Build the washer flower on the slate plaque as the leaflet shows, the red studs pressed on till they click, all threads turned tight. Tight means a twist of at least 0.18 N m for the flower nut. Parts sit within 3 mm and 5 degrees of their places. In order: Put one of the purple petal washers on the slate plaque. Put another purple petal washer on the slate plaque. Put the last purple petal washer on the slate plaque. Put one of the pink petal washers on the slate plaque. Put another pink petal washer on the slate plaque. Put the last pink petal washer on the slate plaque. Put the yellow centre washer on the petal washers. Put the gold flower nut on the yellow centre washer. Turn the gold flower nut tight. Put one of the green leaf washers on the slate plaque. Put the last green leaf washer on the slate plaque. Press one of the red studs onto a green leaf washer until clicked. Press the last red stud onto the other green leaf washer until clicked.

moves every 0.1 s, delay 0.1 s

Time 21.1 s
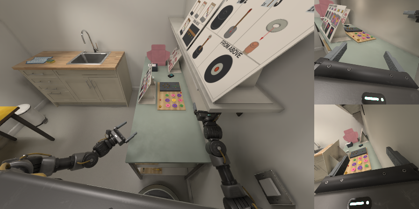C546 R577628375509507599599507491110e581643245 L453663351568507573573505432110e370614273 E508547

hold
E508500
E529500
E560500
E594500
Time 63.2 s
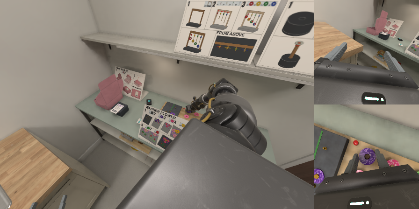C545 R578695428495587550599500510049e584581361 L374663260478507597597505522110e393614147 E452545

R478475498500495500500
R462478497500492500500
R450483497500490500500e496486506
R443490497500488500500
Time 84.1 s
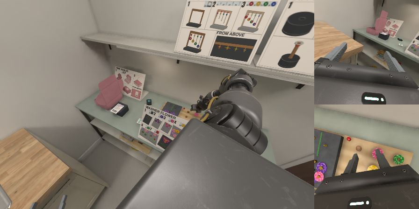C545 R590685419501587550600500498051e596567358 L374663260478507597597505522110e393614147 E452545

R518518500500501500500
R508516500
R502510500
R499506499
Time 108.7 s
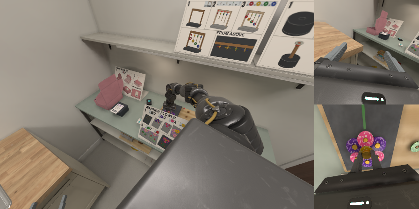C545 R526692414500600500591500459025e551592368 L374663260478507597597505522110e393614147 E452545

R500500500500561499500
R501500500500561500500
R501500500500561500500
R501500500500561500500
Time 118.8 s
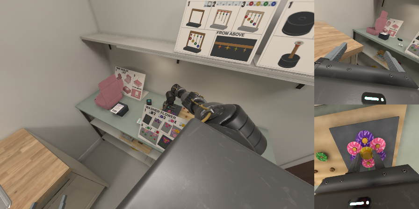C545 R526692414500600500405500530035e551604361 L374663260478507597597505522110e392614147 E452545

R500500500499440500500
R500499500499439500500
R500499500500439500500
R500500500500439500500
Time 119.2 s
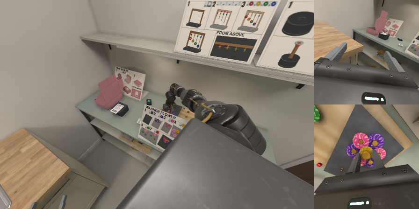C545 R526692414500600500413500451035e550600363 L374663260478507597597505522110e393614147 E452545

R500500500500439500500
R500499500500440500500
R500500500500440500500
R500499500500439500500
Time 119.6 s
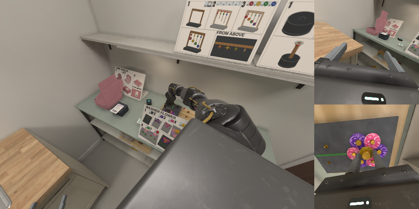C545 R526692414500600500478500402035e551598365 L374663260478507597597505522110e393614147 E452545

R500500500500439500500
R500500500500439500500
R500500500500439500500
R501499500500439500500
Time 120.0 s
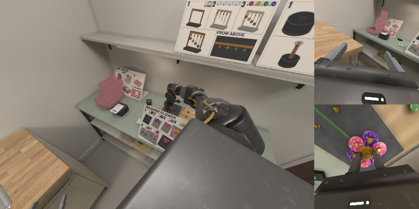C545 R526692414500600500557500418035e551595366 L374663260478507597597505522110e393614147 E452545

R500499500500439500500
R500500500500439500500
R500500500500439500500
R500500500500439500500
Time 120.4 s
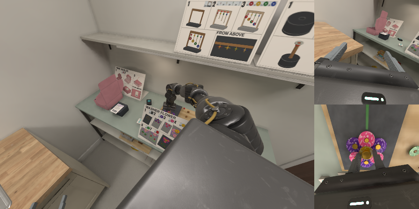C545 R526692414500600500599500488035e551592368 L374663260478507597597505522110e392614147 E452545

R500500500500440500500
R500500500500446500500
R500500500500458500500
R500499500500470500500
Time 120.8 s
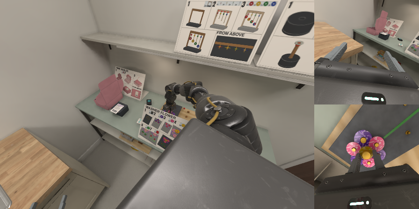C545 R526692414500600500579500561035e551589369 L374663260478507597597505522110e393614147 E452545

R500500500500477500500
R500500500500485500500
R499500500500493500500
hold
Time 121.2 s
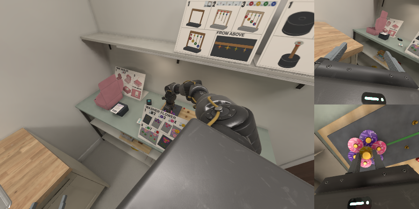C545 R526692414500600500559500581035e550588370 L374663260478507597597505522110e393614147 E452545

hold
hold
R501500499500500500465
hold
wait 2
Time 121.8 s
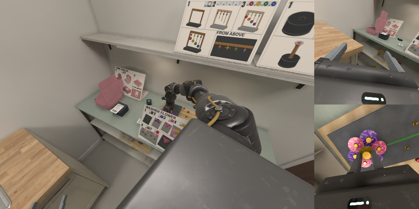C545 R527692414500600500559500581025e551588370 L374663260478507597597505522110e393614147 E452545

hold
hold
R500500500500507500500
R500500500500519500500
R500500500500534500500
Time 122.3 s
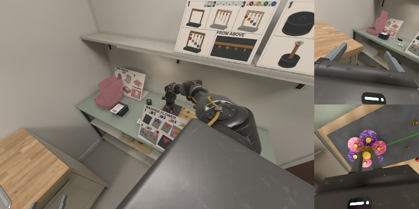C545 R526692414500600500561500579025e551588370 L374663260478507597597505522110e393614147 E452545

R500500500500548500500
R500500500500557500500
R500500500500560500500
R500500500500561500500
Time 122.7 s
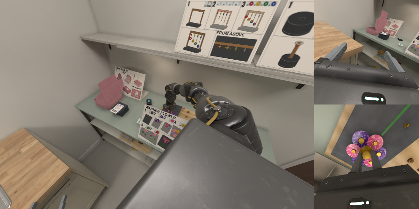C545 R526692414500600500595500532025e551590369 L374663260478507597597505522110e393614147 E452545

R500500500500561500500
R500500500500561500500
R500500500500562500500
R500500500500561500500
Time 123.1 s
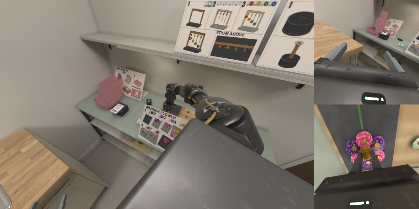C545 R526692414500600500587500451025e551593367 L374663260478507597597505522110e393614147 E452545

R501500500500561500500
R501500500500560500500
R501500500500561500500
R501500500500561500500
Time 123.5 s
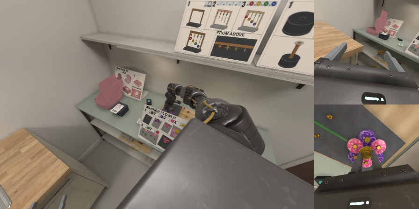C545 R526692414500600500522500403025e551596366 L374663260478507597597505522110e393614147 E452545

R501500500500561499500
R501500499500560499500
R501500499500561500500
R500500499500561500500
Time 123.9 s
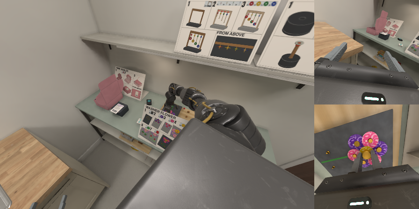C545 R526692414500600500443500418025e550599364 L374663260478507597597505522110e393614147 E452545

R500500499500561500500
R500500499500560500500
R500500499500561500500
R500500499500555500500
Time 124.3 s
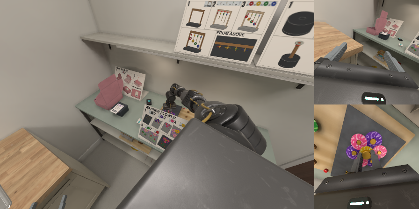C545 R526692414500600500401500487025e550601363 L374663260478507597597505522110e392614147 E452545

R500500499500544500500
R500500499500532500500
R500500499500524500500
R500500499500516500500
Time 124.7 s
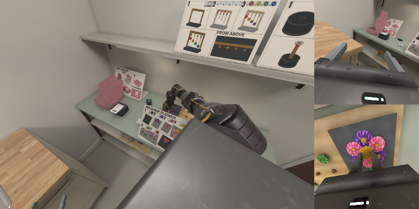C545 R526693414500600500412500548025e551604361 L374663260478507597597505522110e393614147 E452545

R500500499500508500500
hold
hold
R500500499500500500510
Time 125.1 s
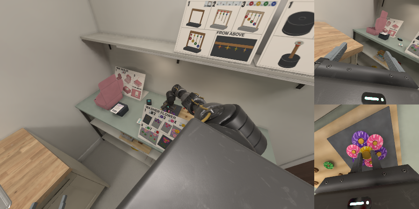C545 R526693414500600500421500561025e551604361 L374663260478507597597505522110e392614147 E452545

hold
hold
hold
R499500500500497500500
R499500500500487500500
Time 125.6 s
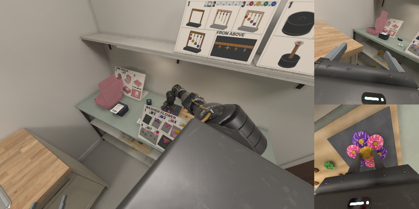C545 R527693414500600500421500561035e551605361 L374663260478507597597505522110e393614147 E452545

R500500500500474500500
R500499500500458500500
R500499500500446500500
R500499500500441500500
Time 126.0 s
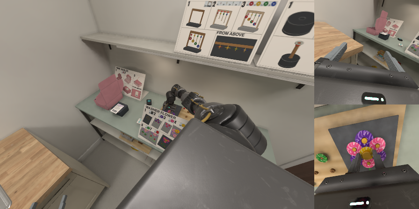C545 R526693414500600500405500532035e551603361 L374663260478507597597505522110e393614147 E452545

R501499500500440500500
R500500500500440500500
R500500500500439500500
R500500500500440500500
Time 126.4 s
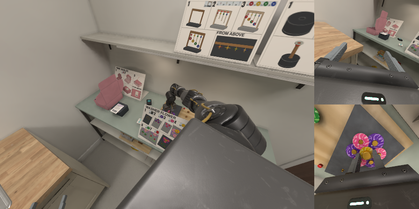C545 R526693414500600500412500452035e551601363 L374663260478507597597505522110e393614147 E452545

R500499500500439500500
R499499500500439500500
R500500500500439500500
R500500500500439500500
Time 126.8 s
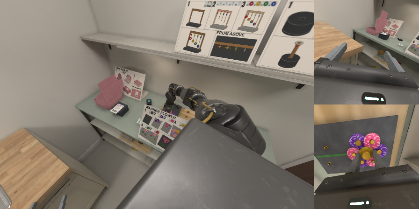C545 R526693414500600500476500403035e551598365 L374663260478507597597505522110e393614147 E452545

R501500500500439500500
R500499500500439500500
R500499500500439500500
R500500500500439500500
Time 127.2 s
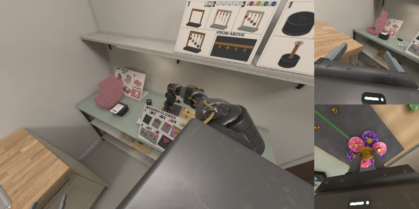C545 R526693414500600500556500417035e551595366 L374663260478507597597505522110e393614147 E452545

R500500500500440500500
R500500500500439500500
R500500500500440500500e499490505
R500500500500440500500
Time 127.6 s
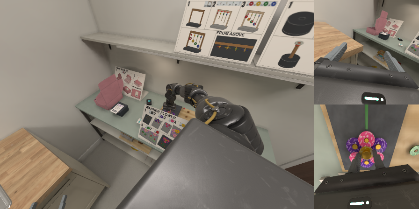C545 R526693414500600500599500486035e551592368 L374663260478507597597505522110e393614147 E452545

R500499500500441500500
R501499500500451500500
R500500500500464500500
R500500500500474500500
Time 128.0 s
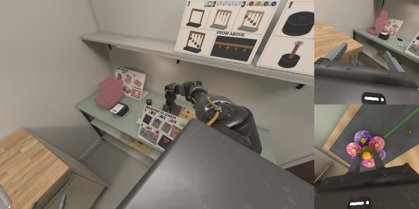C545 R526692414500600500581500559035e550589370 L374663260478507597597505522110e393614147 E452545

R499500500500481500500
R500500500500489500500
hold
hold
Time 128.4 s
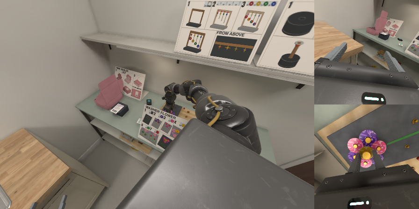C545 R526693414500600500561500579035e550588370 L374663260478507597597505522110e393614147 E452545

hold
R500500500500500500465
hold
hold
hold
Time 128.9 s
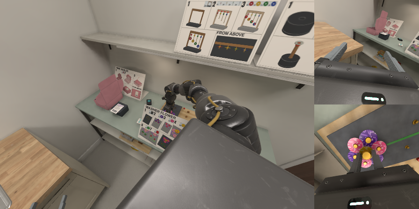C545 R526693414500600500560500580025e550588370 L374663260478507597597505522110e393614147 E452545

hold
hold
R500499500500507500500
R500499500500519500500
R500499500500534500500
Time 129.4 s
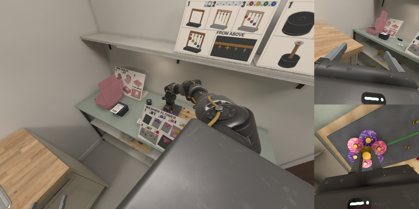C545 R526693414500600500563500578025e550588370 L374663260478507597597505522110e393614147 E452545

R500499500500548500500
R500499500500558500500
R500499500500561500500
R500499500500561500500
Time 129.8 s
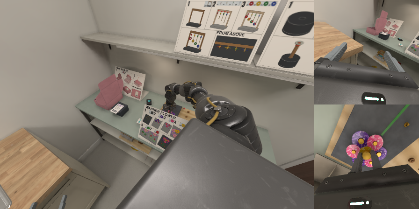C545 R526693414500600500598500519025e550591368 L374663260478507597597505522110e392614147 E452545

R500499500500561500500
R500499500500561500500
R500499500501560500500
R500499500501561500500
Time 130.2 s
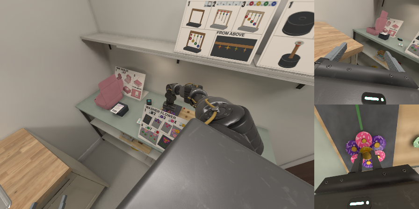C545 R526693414500600500586500449025e550593367 L374663260478507597597505522110e393614147 E452545

R500499500500561500500
R500500500500561500500
R500500500500561500500
R500500500500561500500
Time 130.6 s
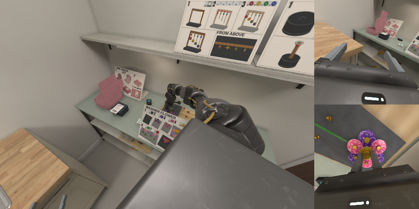C545 R526693414500600500520500402025e550596366 L374663260478507597597505522110e392614147 E452545

R500500499500561500500
R500500499500553500500
R500500499500539500500
R500499499500528500500
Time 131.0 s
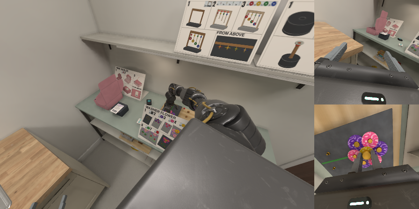C545 R526693414500600500443500418025e550599364 L374663260478507597597505522110e393614147 E452545

R500499499500523500500
R500499499500522500500
R500499499500523500500
R500499499500523500500
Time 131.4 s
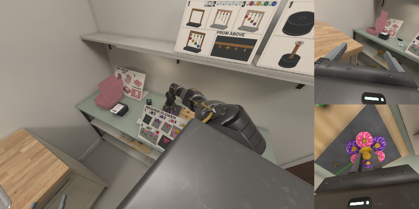C545 R526693414500600500418500443025e550600364 L374663260478507597597505522110e393614147 E452545

R500499499500522500500
R500499499500522500500
R500499499500523500500
R500499499500523500500
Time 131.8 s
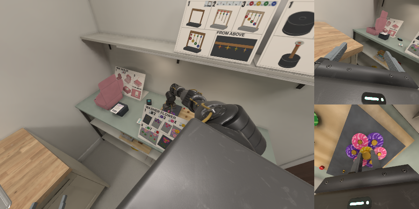C545 R526693414500600500404500471025e550601363 L374663260478507597597505522110e392614147 E452545

R500499499500523500500
R500499499500523500500
R500499499500523500500
R500499499500523500500
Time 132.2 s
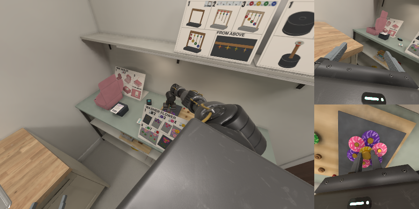C545 R526693414500600500400500502025e551602362 L374663260478507597597505522110e393614147 E452545

R500499499500523500500
R500499499500519500500
R500499499500514500500
R500499499500510500500
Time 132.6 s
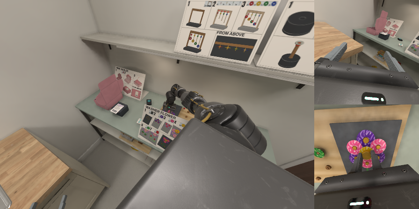C545 R526693414500600500405500531025e551603362 L374663260478507597597505522110e392614147 E452545

R500499499500508500500
R500499499500508500500
R500499499500508500500
R500499499500508500500
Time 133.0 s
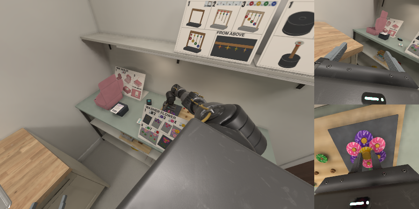C545 R526693414500600500410500543025e551604361 L374663260478507597597505522110e393614147 E452545

R500499499500498500500
hold
hold
hold
